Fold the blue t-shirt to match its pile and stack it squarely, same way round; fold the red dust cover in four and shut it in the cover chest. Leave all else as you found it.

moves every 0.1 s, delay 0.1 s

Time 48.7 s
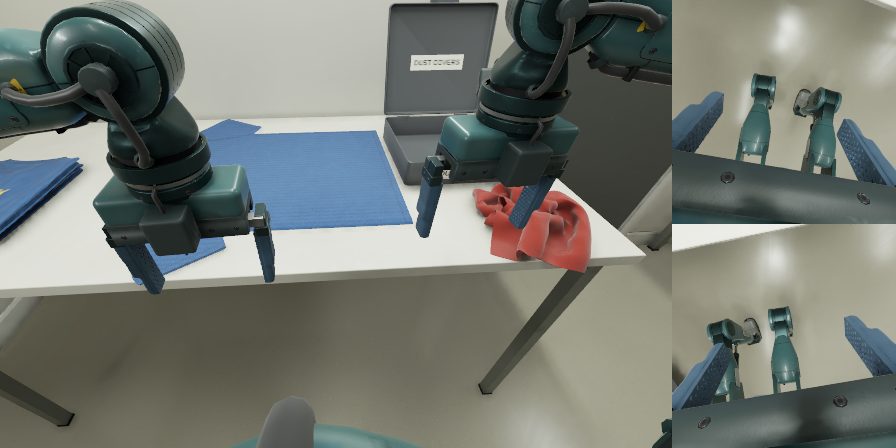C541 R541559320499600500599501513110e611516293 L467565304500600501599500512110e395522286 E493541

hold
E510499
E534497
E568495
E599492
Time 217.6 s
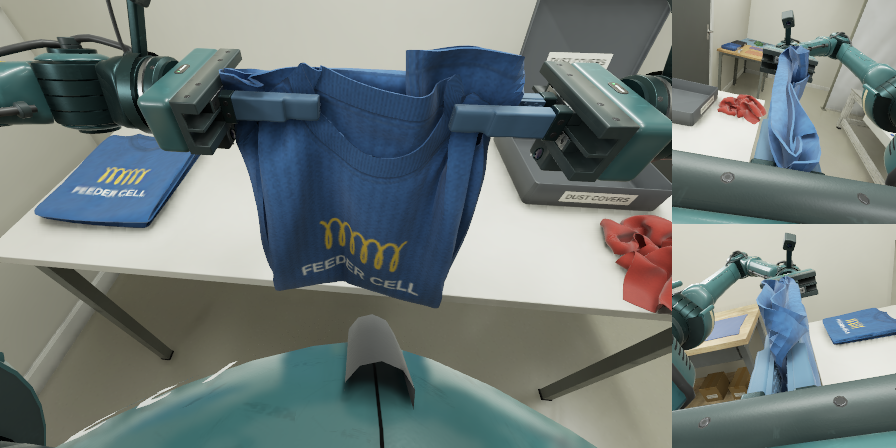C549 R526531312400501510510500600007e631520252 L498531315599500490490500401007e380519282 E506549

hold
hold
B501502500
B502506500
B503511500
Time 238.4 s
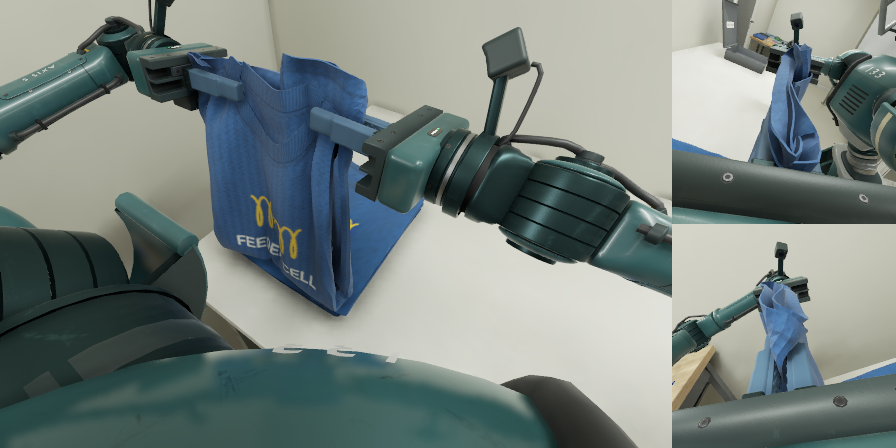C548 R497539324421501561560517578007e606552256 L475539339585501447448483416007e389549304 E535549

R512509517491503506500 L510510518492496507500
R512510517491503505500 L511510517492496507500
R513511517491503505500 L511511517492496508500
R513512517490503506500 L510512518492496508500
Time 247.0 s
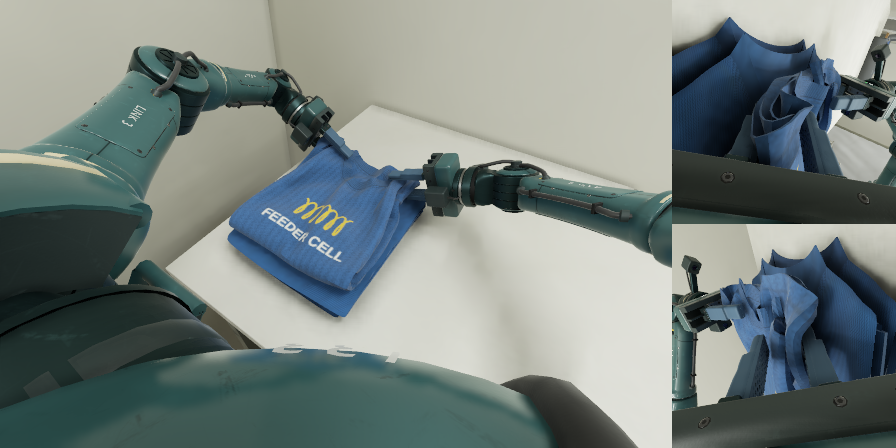C548 R532600370427541554536591480031e582542275 L507600387572553455542415468032e446543346 E535549

R511501493 L490499506501496502500
R512501492499500498500 L489499507501495502500
R512500492 L488500507501495501500
R512500492 L487500507501496501500
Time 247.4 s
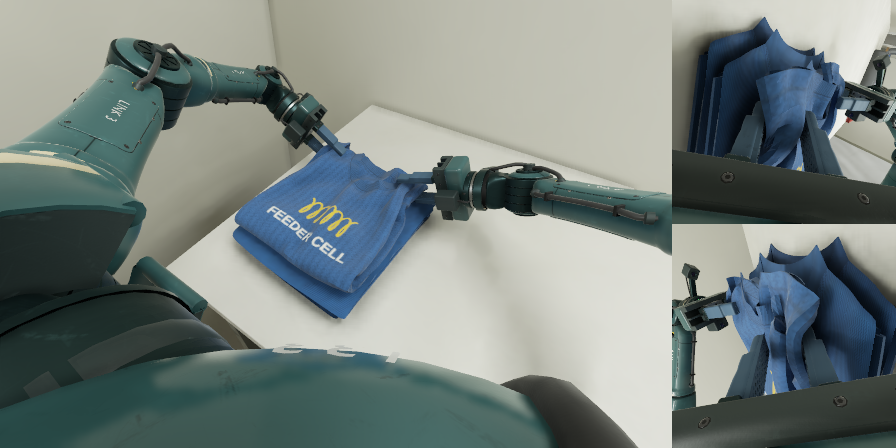C548 R536600367427543554537590479031e586540273 L503599390574555461546417470032e441541345 E535549

R512500492 L488499507501496502500
R512500492 L489499507501496502500
R511500493499500499500 L489500506501496502500
R510500493 L488500507501495502500
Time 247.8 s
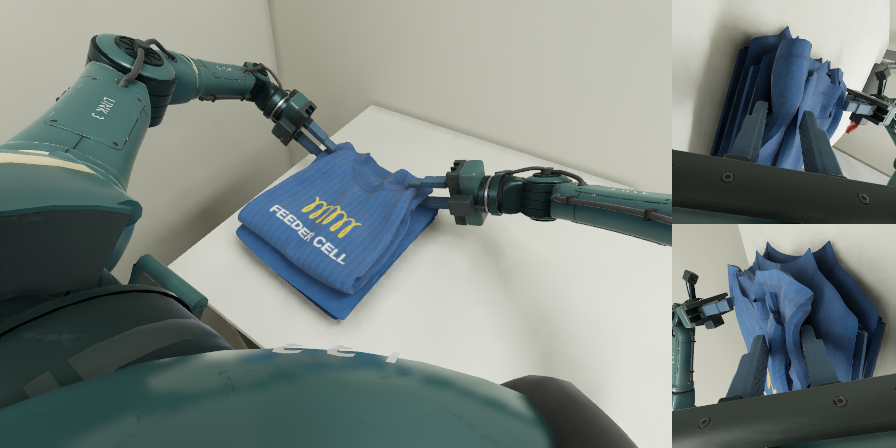C548 R542600363428544554538590478031e592537270 L497599393575558467550418472032e437539344 E535549

R510500493499499499500 L489499506501495502500
R510500493 L489499506501496502500
R510500493500500499500 L488500506501496503500
R509500492500500499500 L488500506501495503500
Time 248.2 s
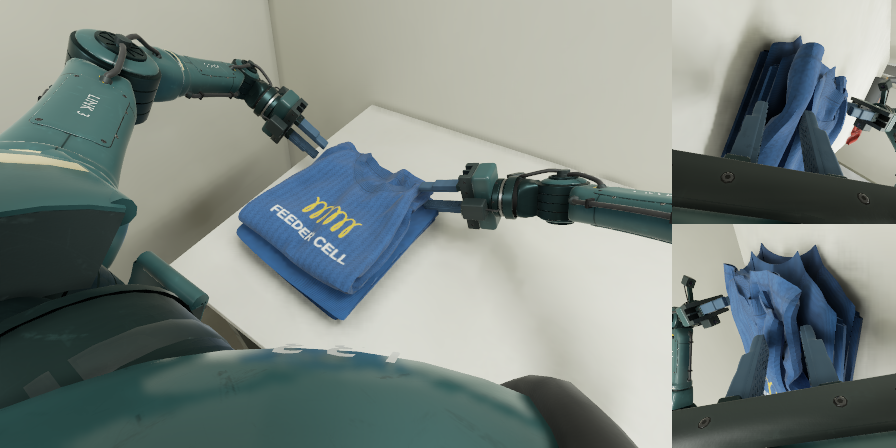C548 R546600360428545553539589477032e594536268 L493599396575560473554420474032e434538343 E535549

R510500492 L488499505501495503500
R509500493499500499500 L489499505501496503500
R510499493 L489499505501496502500
R509499492 L489500504501496502500
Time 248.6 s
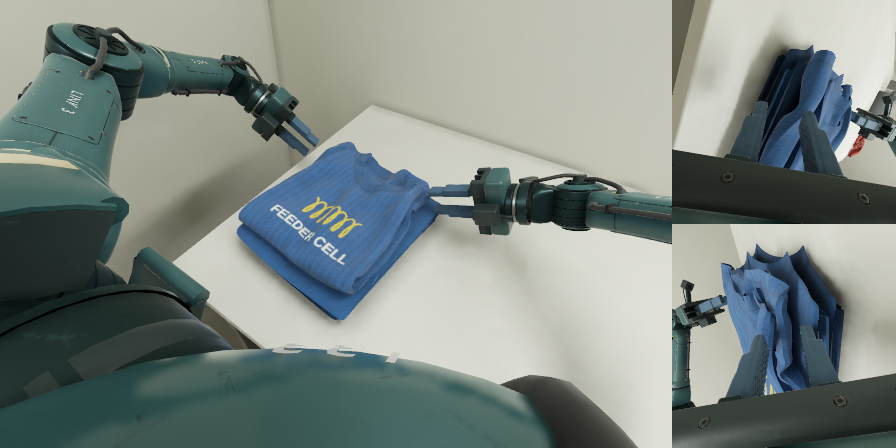C548 R550600357429546553540588477032e598534266 L488599398574564479560423477032e430536342 E535549

R508499492 L489500503501495503500e488498496
R508499492499500499500 L490499503501495503500e487499495
R508497492499500498500 L491497502501496503500e488497494
R507494491499500498500 L490494501501496504500e487495494
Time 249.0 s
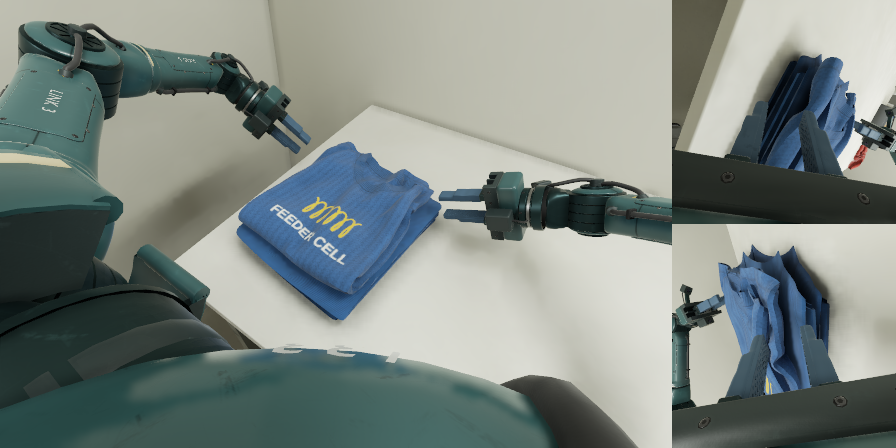C548 R554599353429547553541588476032e601532263 L483598400573567485564426480032e425535340 E535549

R505492491498500498500 L491491499501496504500e487492494
R504490491498500497500 L492490498500496503500
R503489492 L493491498500497503500
R502490493499500498500 L495491498501497502500e493487495
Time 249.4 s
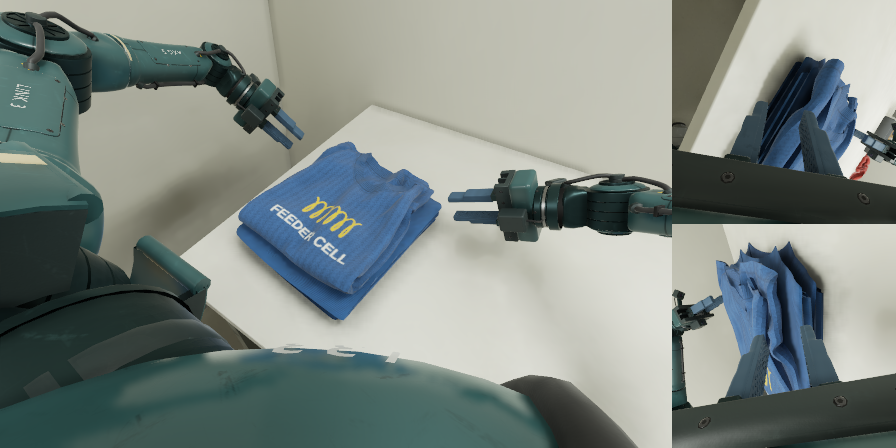C548 R557596349431551552544586474032e603526260 L479595399570571490569430483032e419532337 E535549

R502492494 L496493497501498502500e497484497
R502494495499500499500 L496494498500499502500e499487497
R501496497 L497497499500499501500e500493500
hold
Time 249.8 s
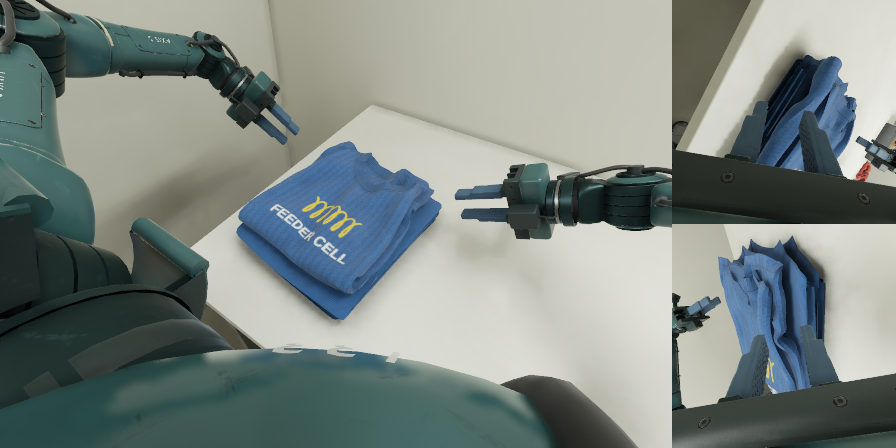C548 R558592347433553551546585473032e604521258 L477592398568573493572432485032e417527335 E535549

hold
hold
R500499500500499499500 L500498500500501500500
R500497499500498498500 L500496499501502500500
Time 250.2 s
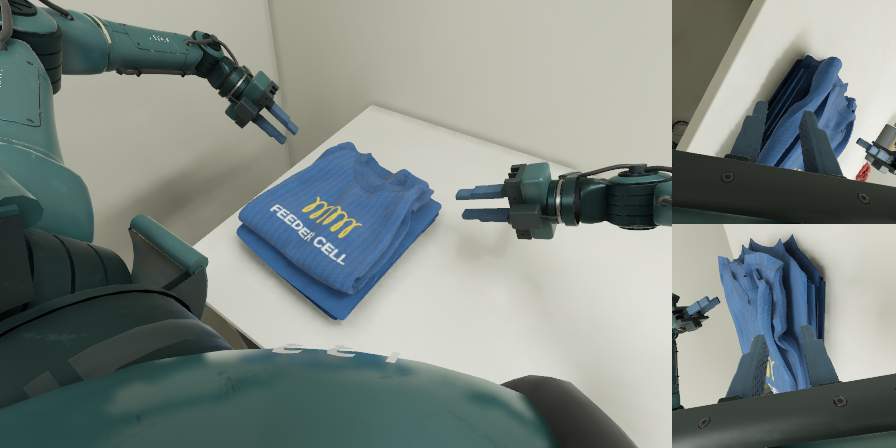C548 R558592346433553551546584473032e604520258 L477591398568573493572432485032e417526335 E535549

R500495497501498498500 L500494499503504501500e497502499
R500494495502497497500 L499493498503506501500e497502498
R501492495502496496500 L499492497504507501500e496503498
R501491494502496495500 L499490497505508501500e494503496
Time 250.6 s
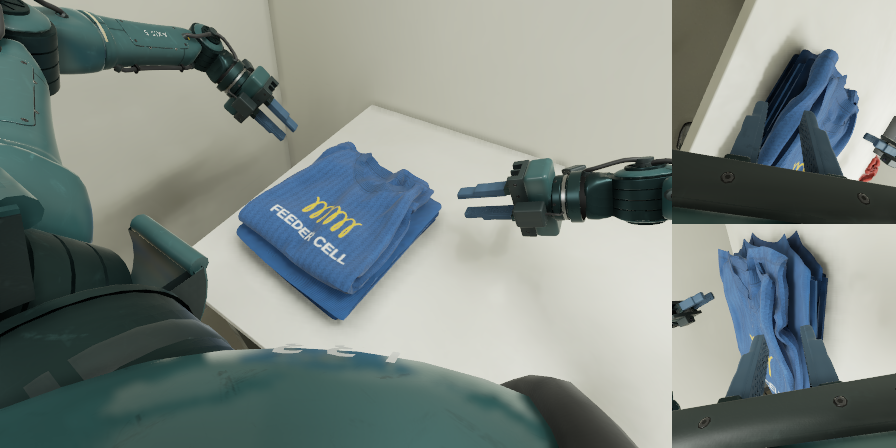C548 R558589345433555549551583476032e604517257 L476589398566574491572434478032e417526334 E535549

R501490492502495494500 L499488495505509501500e494503497
R502488492503494493500 L499487495506510501500e495501497
R502487490503493493500 L499486494507512501500e495502497
R503487488503493492500 L499485493508513501500e494502496
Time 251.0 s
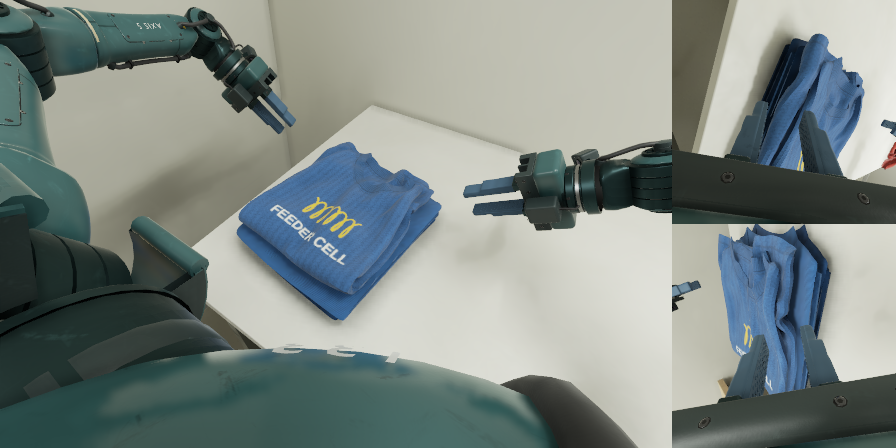C548 R558584342435560546560578484032e603511255 L476583396564576489568438461032e414527333 E535549

R503487487504493491500 L499485492508513501500
R504487487504493492500 L499484492508513501500
R505488487504493492500 L499486491507513502500
R505489486503493492500 L499487491507513502500
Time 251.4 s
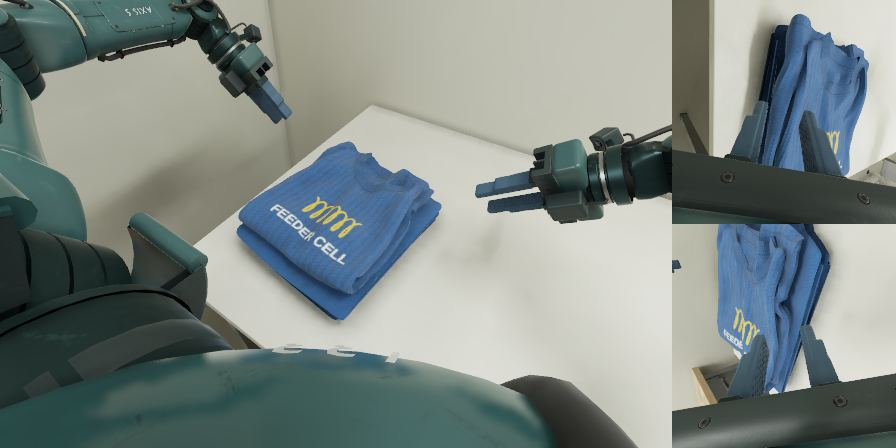C548 R560578335438566543572569496032e602501250 L475576392559580486558446439032e411527331 E535549

R504490486503493492500 L499487490508514501500
R504490485503492491500 L499488490508514501500
R505491484503491491500 L499489489507514502500
R506491484502490491500 L499490488507514503500
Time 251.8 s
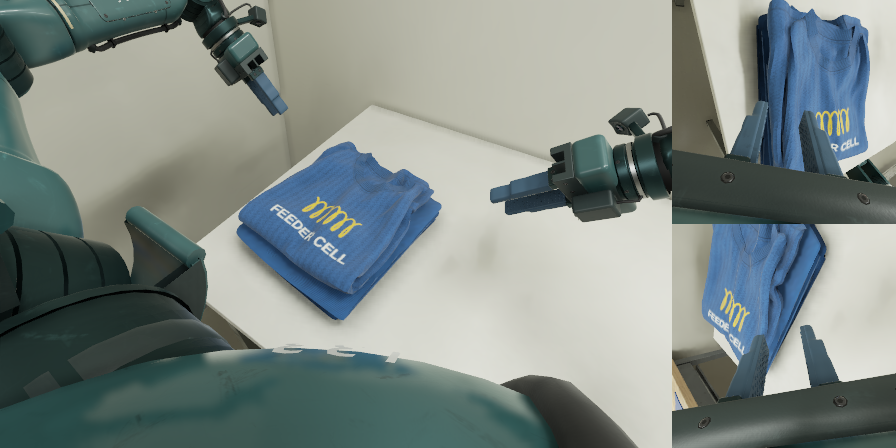C548 R562574329442572540579560507032e601495246 L475571388555582485546455424032e410526330 E535549

R507491483501490491500 L500490487507515503500
R508491482501490490500e497487487 L501490486507515503500
R509492481502490490500e500489485 L501489484507515503500
R509491480502489490500e501489484 L501490482507515503500
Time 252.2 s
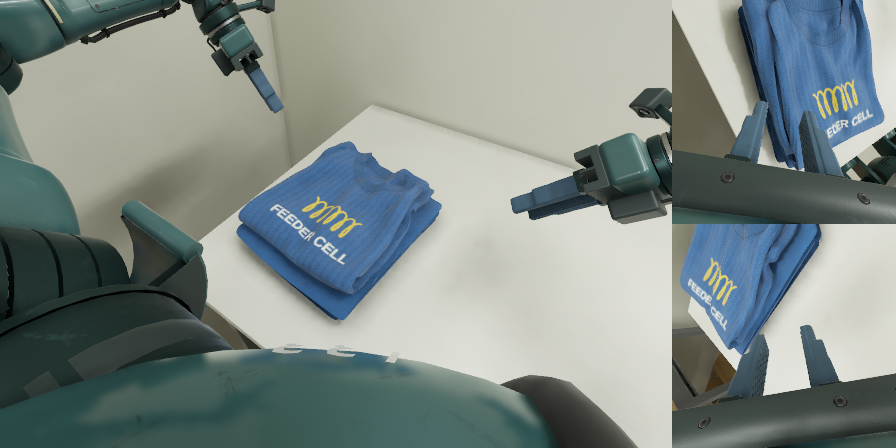C548 R565570322448579533585548521032e599489241 L474567382547587483530466411032e408525328 E535549

R509492479501489490500e501489484 L502491482507516502500
R510492479501490491500e501490483 L502491482507516503500
R511493479501490491500e501492482 L503492482507515503500
R511494478501489490500e501493482 L503492481507515503500
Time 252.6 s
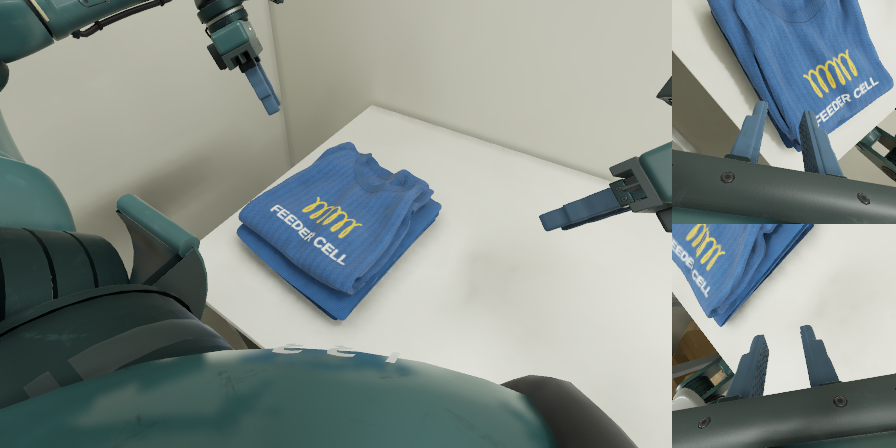C548 R569566312455585527587534535032e600484233 L475563374539591483508478403032e406525326 E535549

R511495479502489490500e502493482 L503493481506515503500
R511496479502489490500e503494482 L504493481506515503500
R512497479501490490500e503496482 L505495481507515503500
R512498479501490491500e503498482 L504496482507515503500
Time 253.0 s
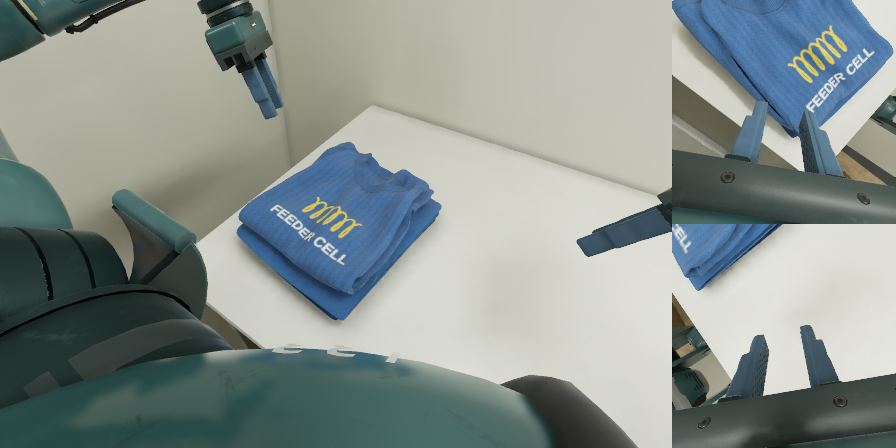C548 R574564303465591523584520550032e601481225 L477560365531594485487488402032e405525325 E535549

R512499480500489492500e505500484 L504496483506516503500
R513499480498488492500e508503486 L505497483505517503500
R513500480497488493500e510506487 L506497484504517503500
R514500481498489493500e511508486 L506497484504516504500
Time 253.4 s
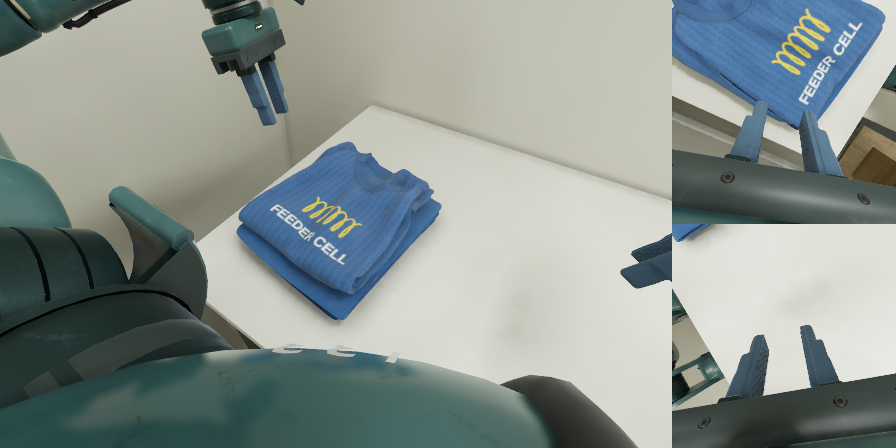C548 R579564294473595517576511564032e603481218 L478558358523596487463496407032e405524325 E535549

R514500480498488493500e511509485 L507498483504516504500
R514500480498488493500e511509485 L507498482504516503500
R515501480498488493500e512510485 L507498482504517503500
R515501480498489493500e512512485 L508498483504517504500
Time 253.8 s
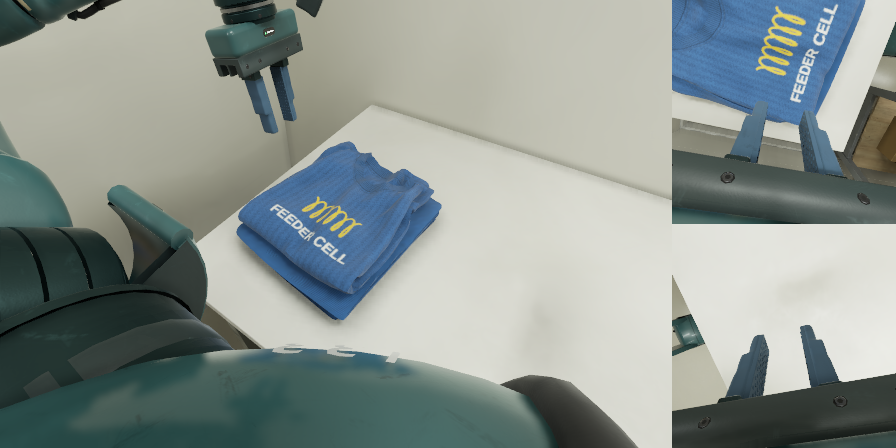C548 R585564285481598510564505576032e608485211 L481557350515598489441500419032e407521326 E535549

R516501480498488493500e511513485 L509498483504517504500
R516502480497489494500e511514485 L508498483504516503500
R515502482498489494500e511515486 L508499484504515503500
R514502484498490494500e510515487 L508499486504514503500
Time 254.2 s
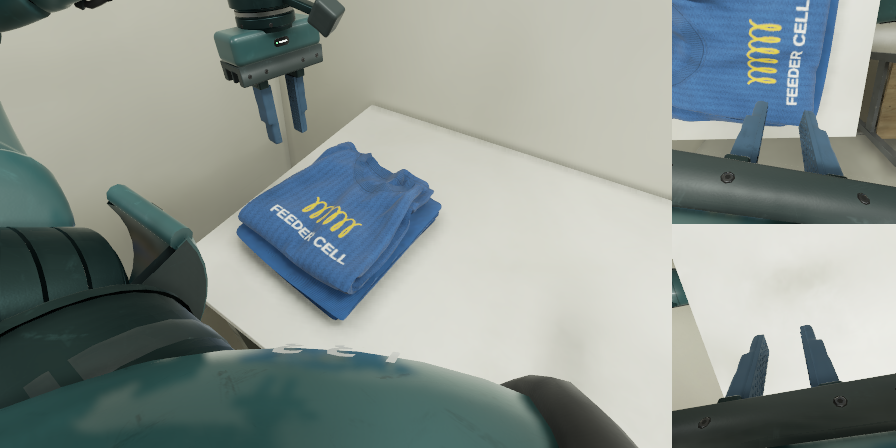C548 R592565276489599504551502586032e614491204 L485557343507600493423501436032e410518328 E535549

R513502485498491494500e509515488 L507499488503512503500
R511502487499493495500e508515489 L506499489502510502500
R509502489499494497500e507513491 L505500490502509502500
R508502491499495497500e505510493 L505500492502507502500
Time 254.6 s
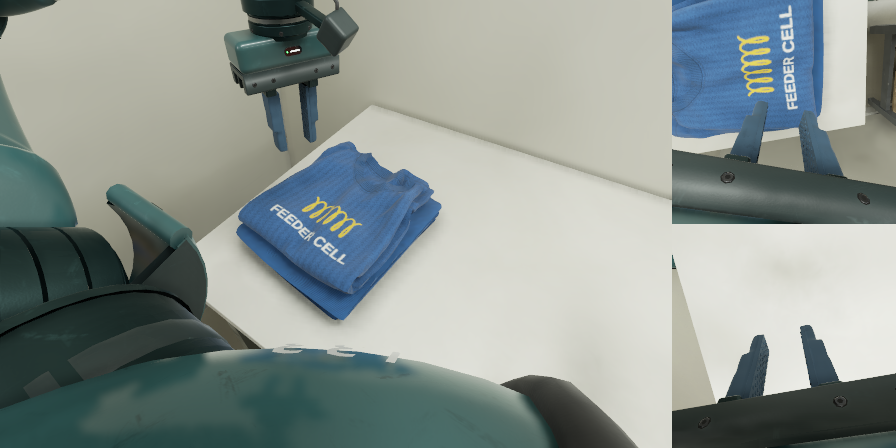C548 R597566269497600501539500592032e618498198 L488556337502600497413500451032e413514329 E535549

R506502494499496498500e504508495 L504500495502506501500
R504501496499497498500e503507497 L502500497501504500500
R502500498 L501500498
R500500499500500500500
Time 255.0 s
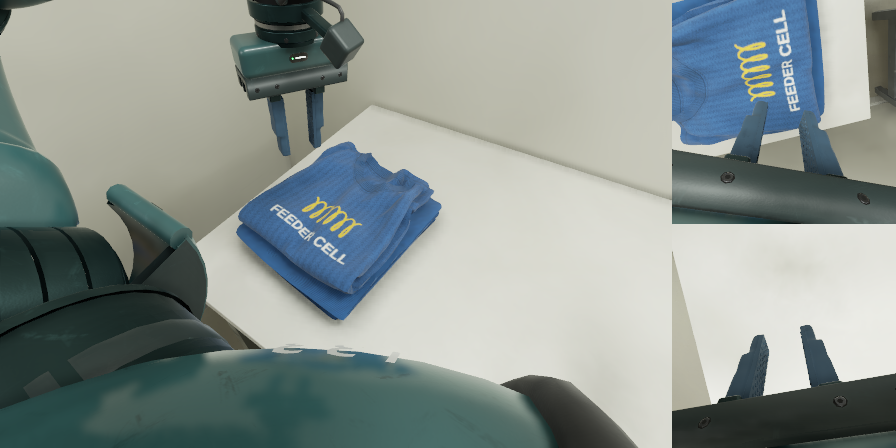C548 R600566267500600500534500594032e620502196 L489556335500600500409500458032e415512330 E535549

hold
hold
hold
B499498500
B497496500
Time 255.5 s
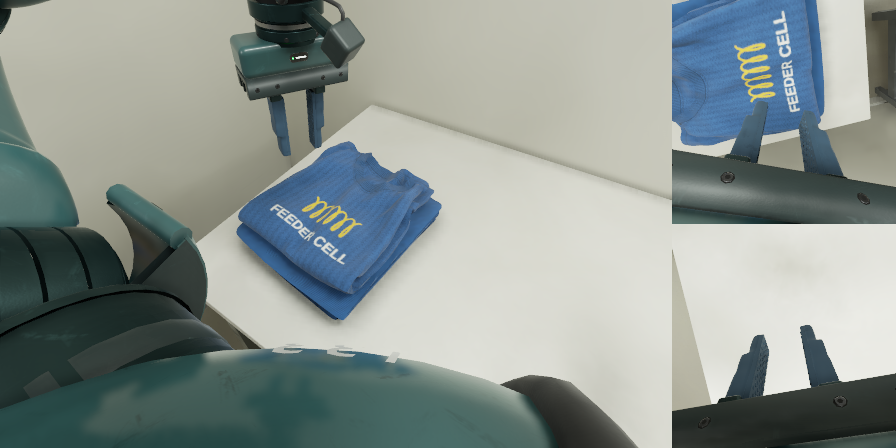C549 R600566267500600500534500594032e620502195 L489556335500600500409500458032e415512329 E535549

B496493500
B495489500
B494486500
B492483500
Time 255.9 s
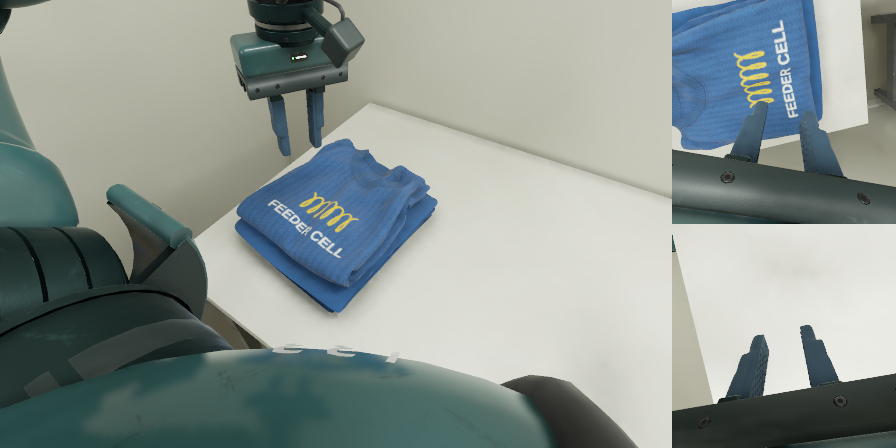C549 R600566267500600500534500594032e619502196 L489556335500600500409500458032e415512330 E535549

B491480500
B489478500
B488475500
B487473500
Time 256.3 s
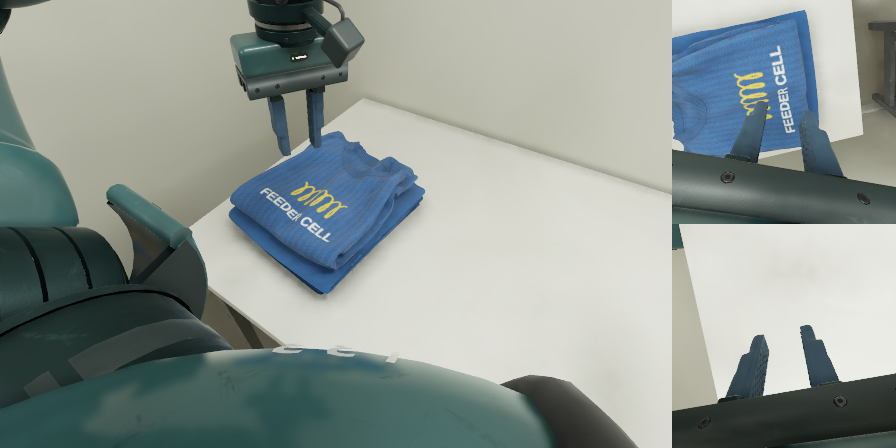C548 R600566267500600500534500594032e619502197 L489556335500600500409500458032e414512331 E535549

B487471500
B486469500
B485467500
B484466499
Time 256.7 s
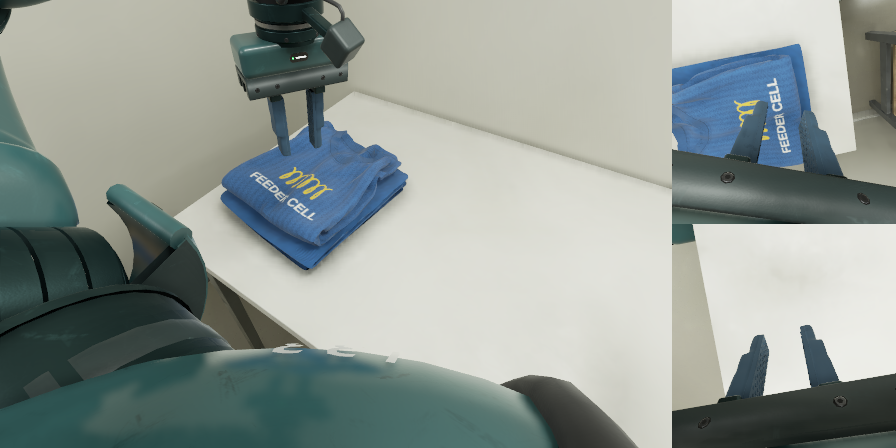C549 R600566267500600500534500594032e619502197 L489556335500600500409500458032e414512331 E535549

B483465499
B482463500
B482462500
B482461500
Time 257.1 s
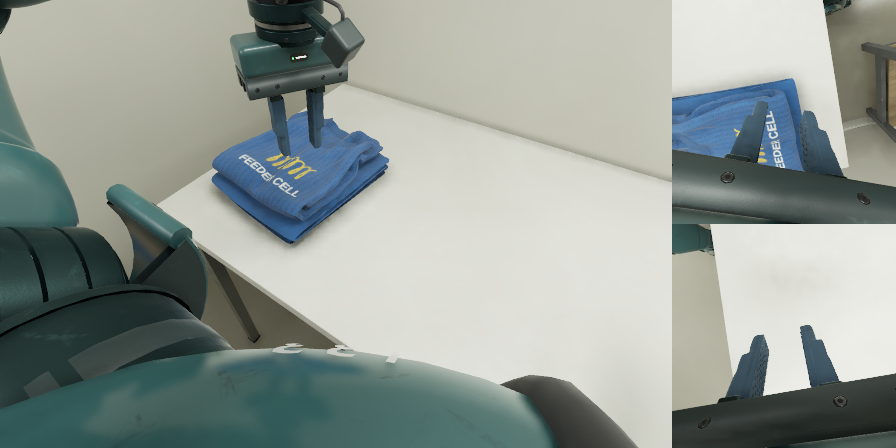C549 R600566267500600500534500594032e619502197 L489556335500600500409500458032e414512332 E535549

B482461500
B482461500
B482461500
B482462500
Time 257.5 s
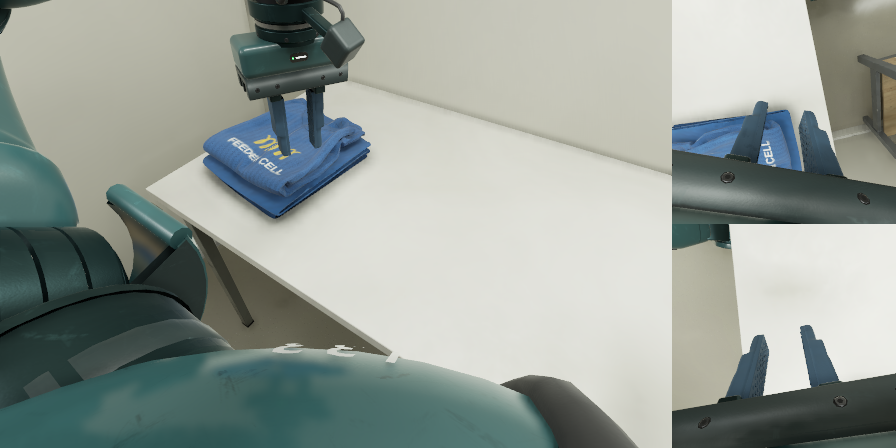C548 R600566267500600500534500594032e619502197 L489556335500600500409500458032e414512332 E535549

B482463500
B483464500
B484465500
B484466499
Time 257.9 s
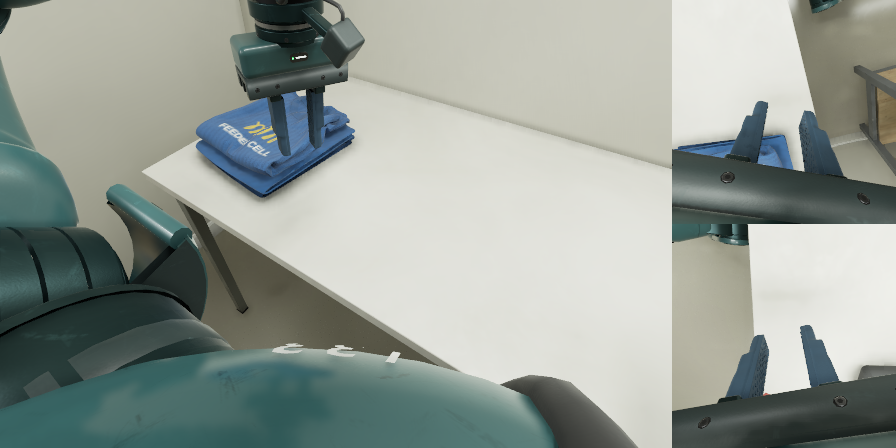C548 R600566267500600500534500594032e619502197 L489556335500600500409500458032e414512332 E535549

B485468499
B486470500
B487472500
B487474500
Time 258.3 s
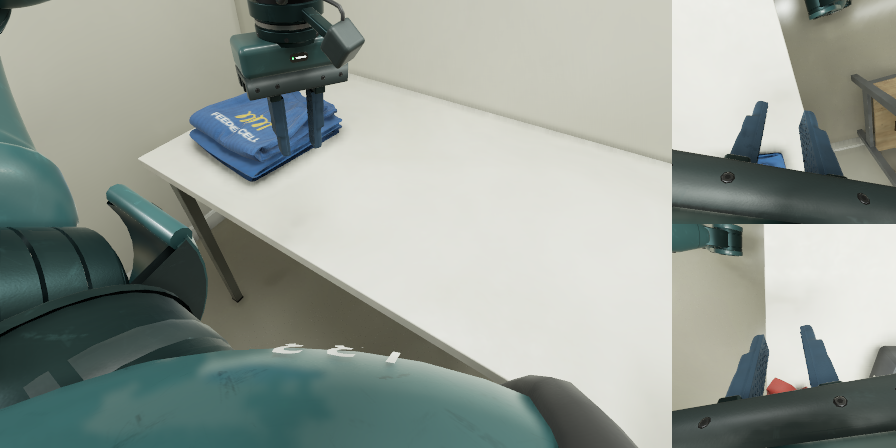C548 R600566267500600500534500594032e620502195 L489556335500600500409500458032e415512330 E535549

B488476500
B490478500
B492481500
B493485500
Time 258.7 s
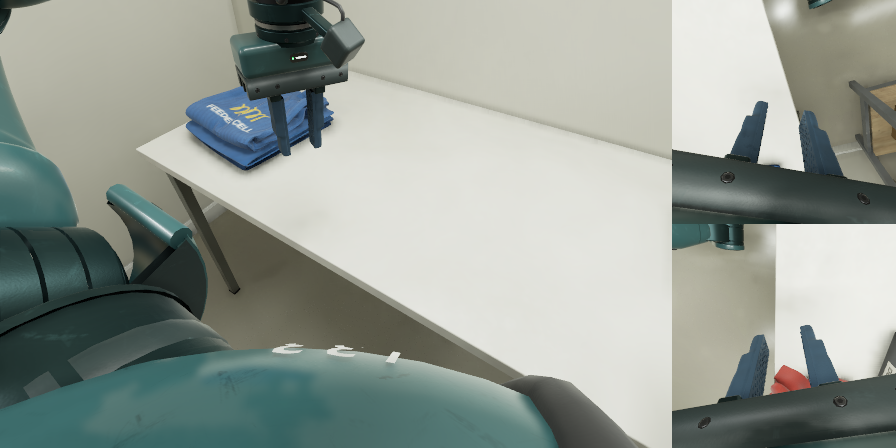C548 R600566267500600500534500594032e619502196 L489556335500600500409500458032e414512331 E535549

B494488500
B495490500
B497493500
hold
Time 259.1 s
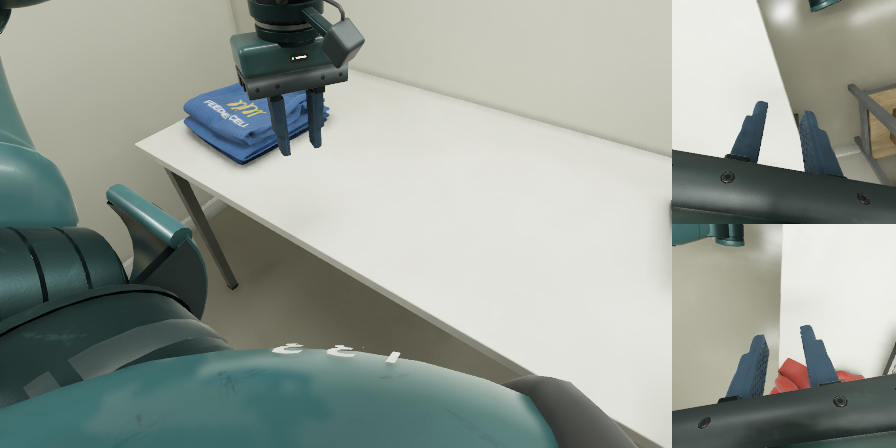C548 R600566267500600500534500594032e619502196 L489556335500600500409500458032e415512330 E535549

hold
hold
hold
hold
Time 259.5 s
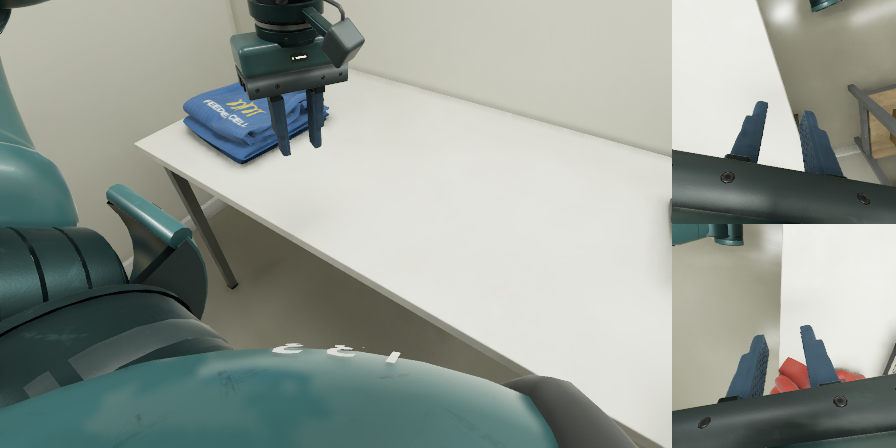C548 R600566267500600500534500594032e620502195 L489556335500600500409500458032e415512330 E535549

R500498500 L500498500
R500492500e500492500 L500493500e500492500
R500485500e500484500 L500485500e500484500
R500479500e500480500 L500478500e500479500
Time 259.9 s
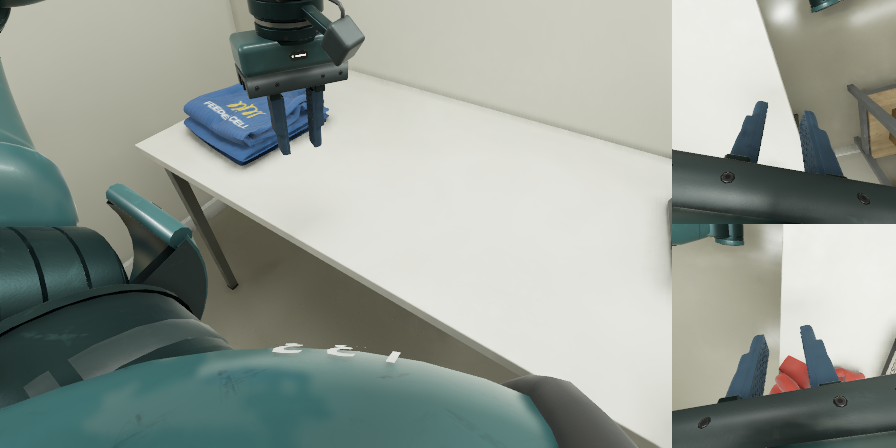C549 R600566267500600500534500594032e620503195 L489556335500600500409500458032e415513329 E535549

R500474500e499478499 L500473500e501478500
R500476500e499479499 L500476500e501479500
R500481500e500481500 L500481500e500481500
R500482500e501481500 L500482500e500481500
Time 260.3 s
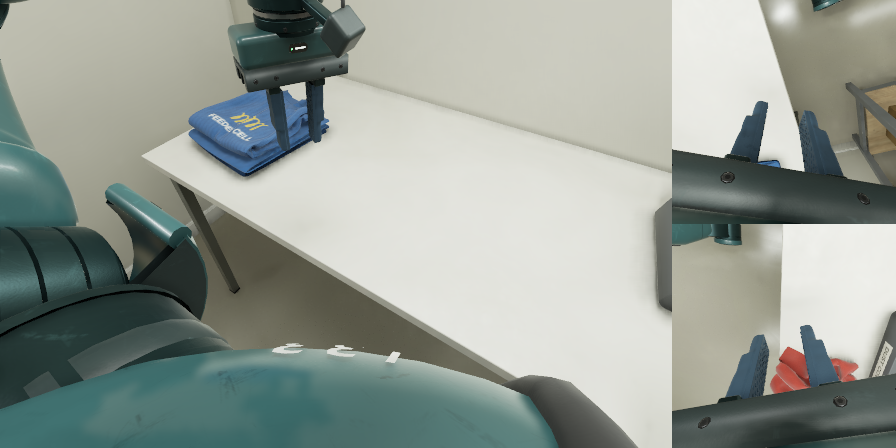C548 R600564267500600500534500594032e619503195 L489554335500600500409500458032e415513330 E535549

R500480500e500480500 L500481500e500480500
R500481500e500480500 L500481500e500480500
R500481500e500481500 L500481500e500481500
R500484500e501482500 L500484500e500482500
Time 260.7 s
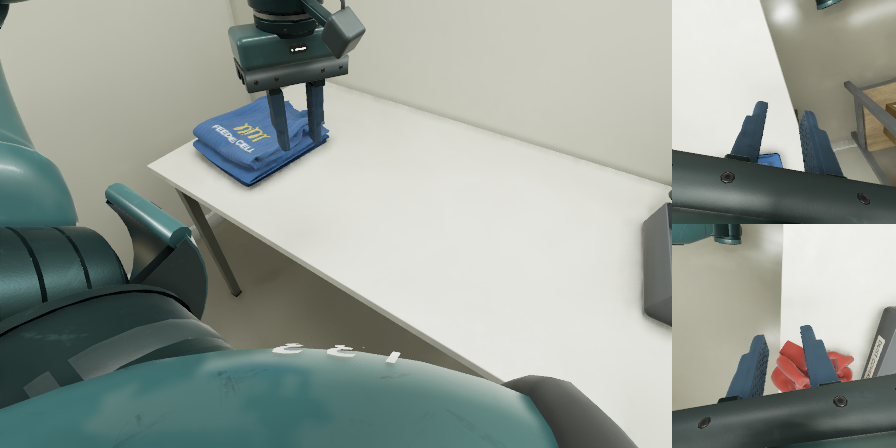C548 R600564267500600500534500594032e619503195 L489554335500600500409500458032e415513330 E535549

R500491500e501485501 L500491500e499486501
hold
R500500500
hold
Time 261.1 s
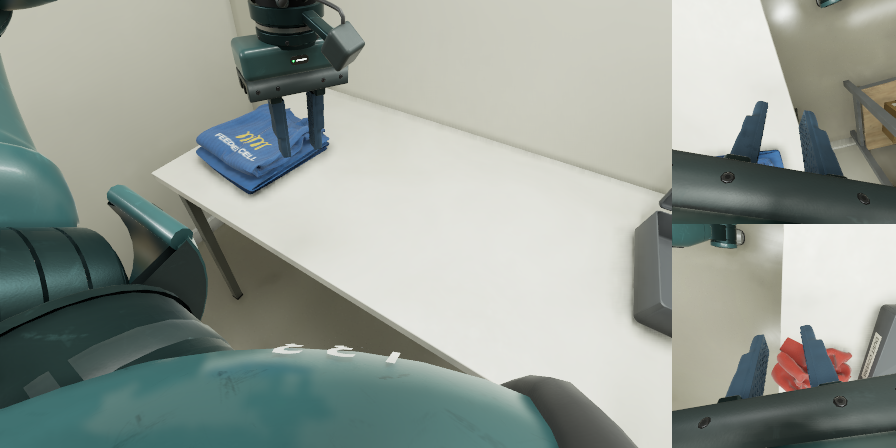C548 R600567267500600500534500594032e620502195 L489557335500600500409500458032e415512330 E535549

hold
hold
L500499500 E492500
E469499
E437497
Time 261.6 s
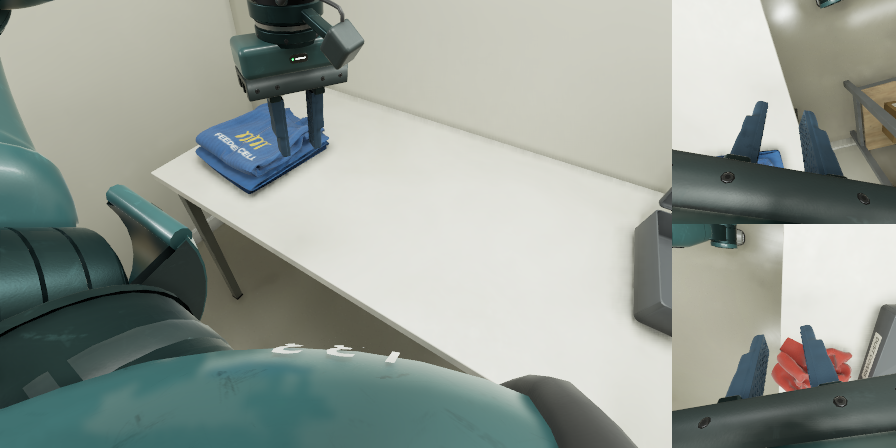C548 R600566267500600500533500594032e620502196 L489556335500600500410500457032e415512329 E534549

E404495
E379493
E366493
E369493
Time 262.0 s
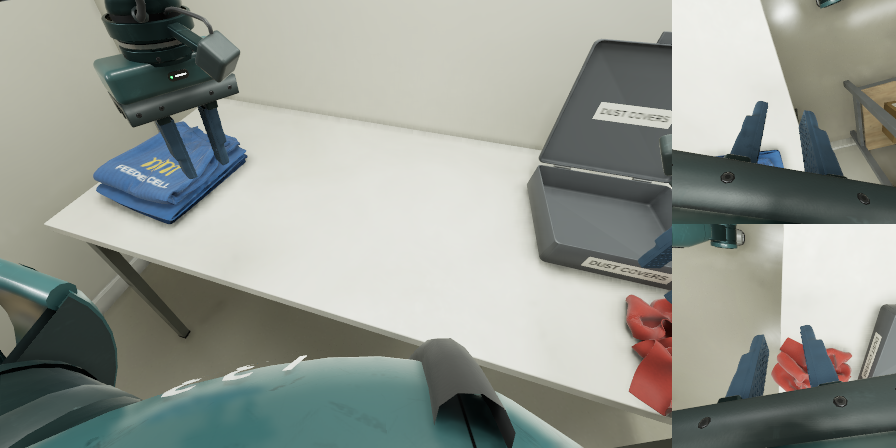C547 R581567299500600500499500600032e625502239 L454557324500600500430500428032e386513293 E514548

E386494
E416495
E451497
hold
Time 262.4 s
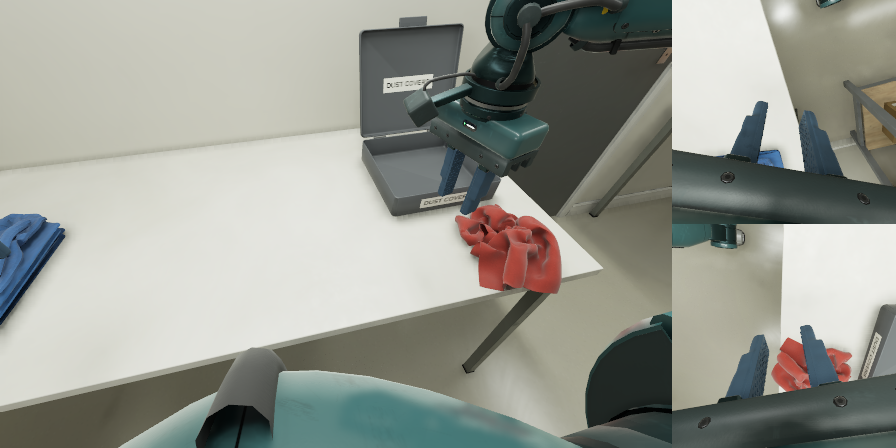C546 R538567330500600500450500586032e605503299 L414557288500600500475500403032e371513228 E484546

hold
hold
hold
hold
hold
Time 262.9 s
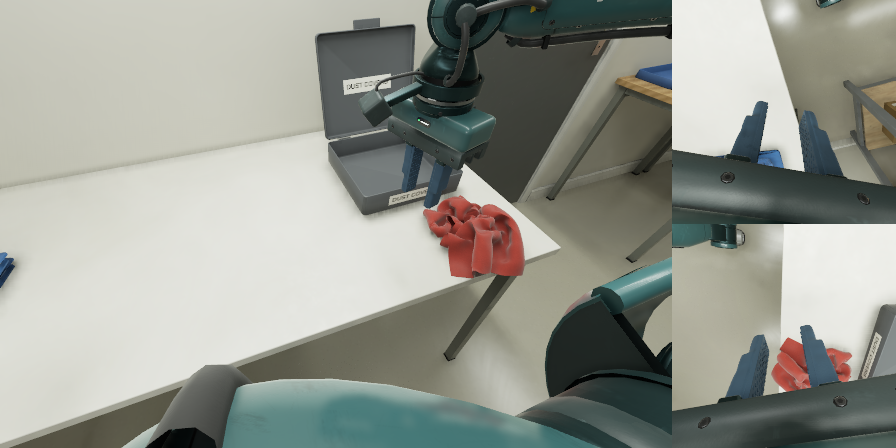C546 R530567332500600500443500582032e600503307 L410557281500600500482500402032e372513218 E480546

R504504502500500500505e505509501
R509510505e511518502
R516518508e515527502
R522523511e518533500
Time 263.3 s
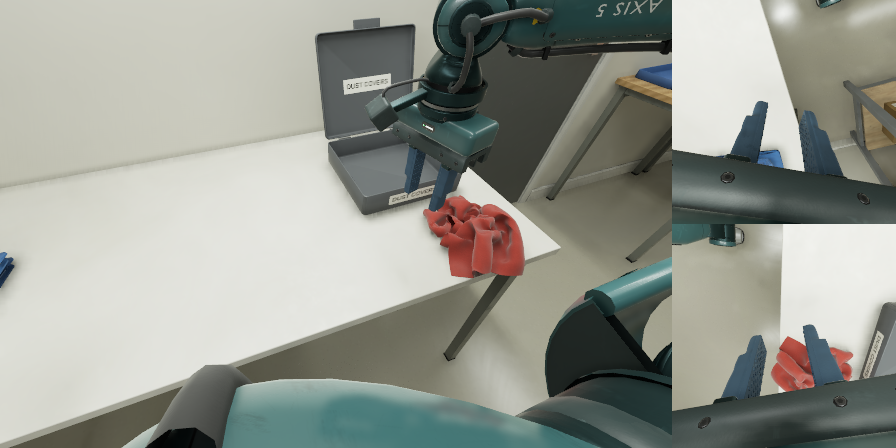C546 R533570334500600500443500582037e602507308 L410557281500600500482500402032e372513218 E480546

R525528513e519533496
R527530514e517530493
R526531514e515527492
R525531513
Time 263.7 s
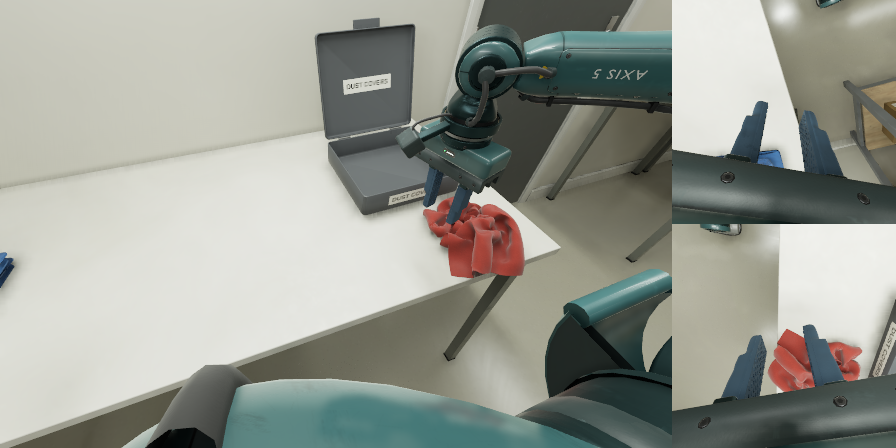C546 R544583339500600499443501582037e609521306 L410557281500600500482500402032e372513218 E480546

R524531513
R523530512
R521529511
R519530510
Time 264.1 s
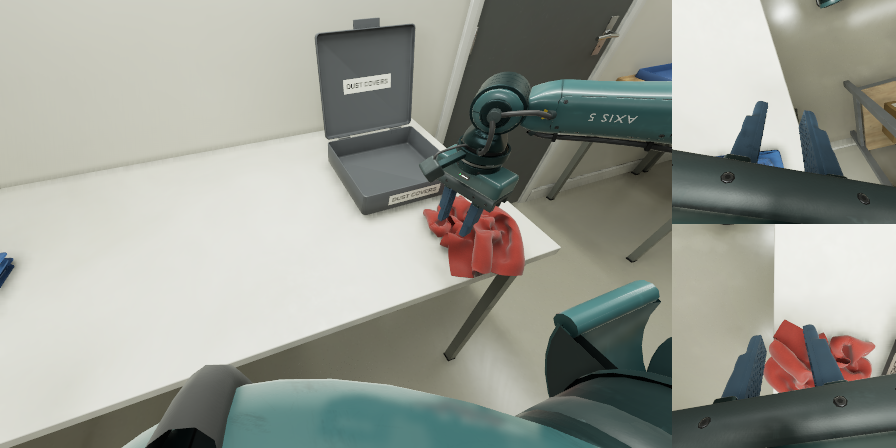C546 R554596345500600499443500582037e614529303 L410557281500600500482500402032e372513218 E480546

R518530510e505513496
R517529509e504514497
R517529508
R515528508
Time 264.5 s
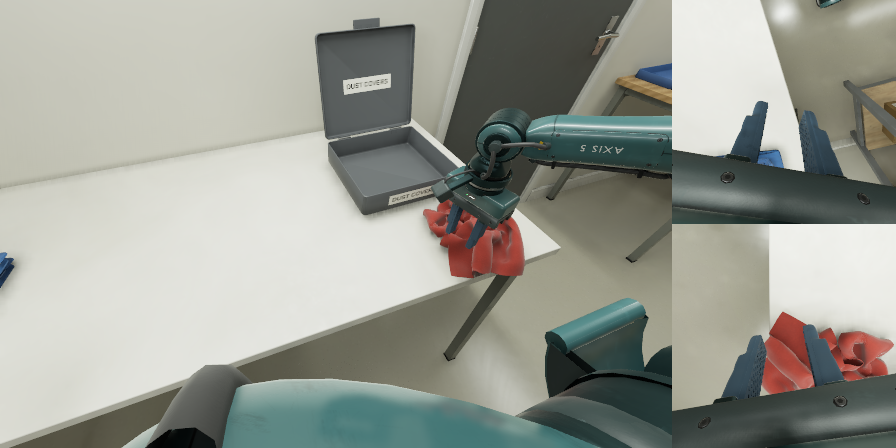C546 R563611350500600499443501582037e616535301 L410557281500600500482500402032e372513218 E480546

R514528508
R513527508
R511525506
R509522505
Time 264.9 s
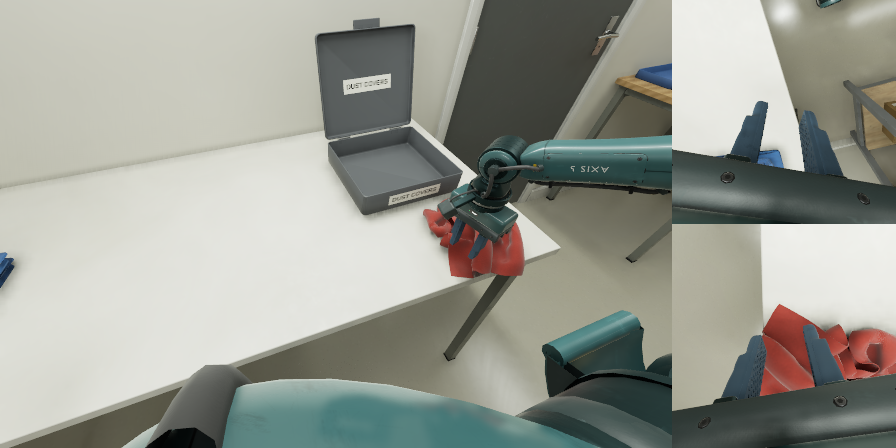C546 R568622353500600500443500582037e615537302 L410557281500600500482500402032e372513218 E480546

R506516504
R503510502
R501505501
hold
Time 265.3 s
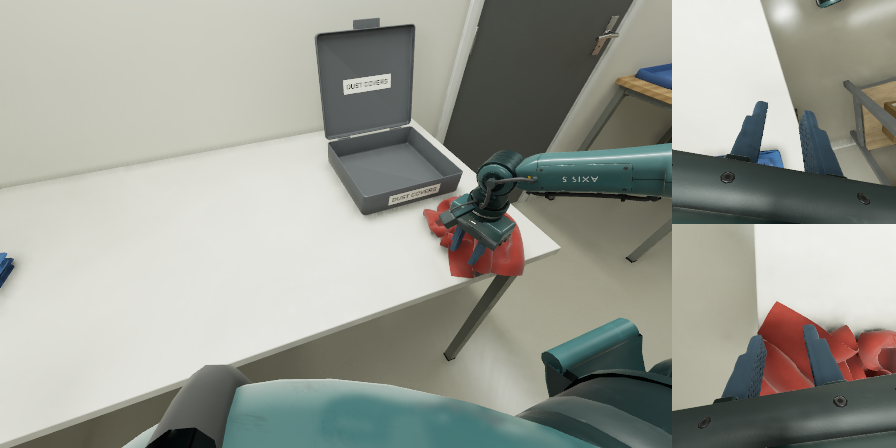C546 R571628354500600500443500582037e614538304 L410557281500600500482500402032e372513218 E480546

hold
hold
R501502500
R501505500
R501509500
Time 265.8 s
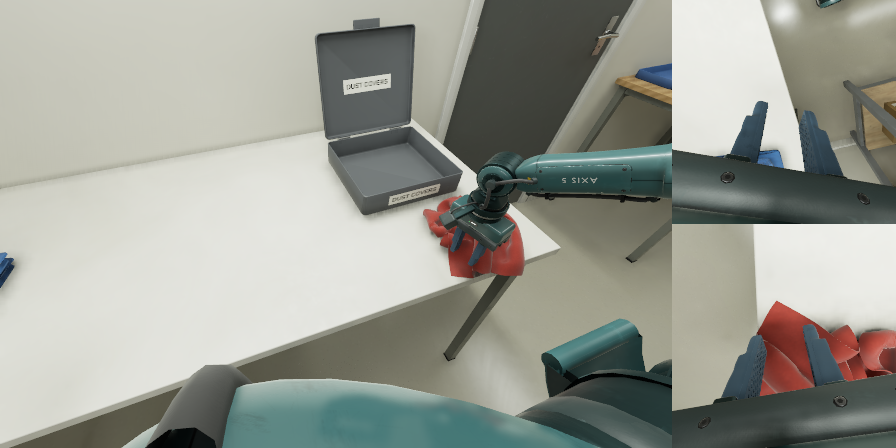C546 R571629354500600500443500582037e614539304 L410557281500600500482500402032e372513218 E480546

R501512500500500501500
R502514500
R502514501
R501513501
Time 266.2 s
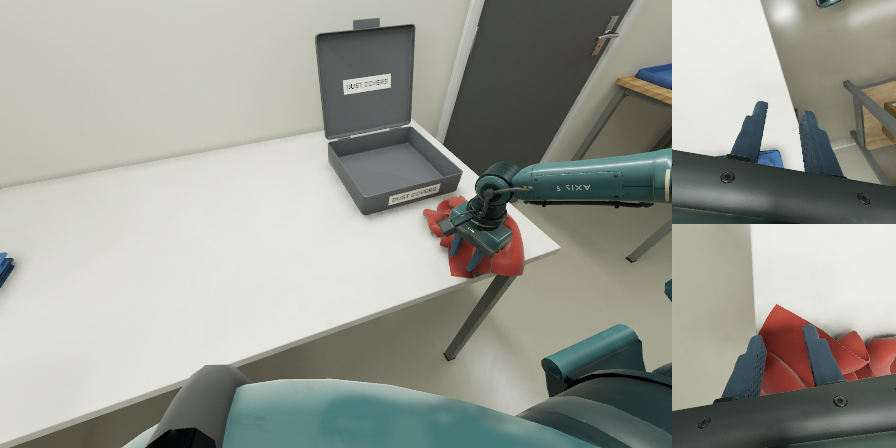C546 R572635355500600500443500582037e613540305 L410557281500600500482500402032e372513218 E480546

R501513500
R502512500
R501510500
R501508501
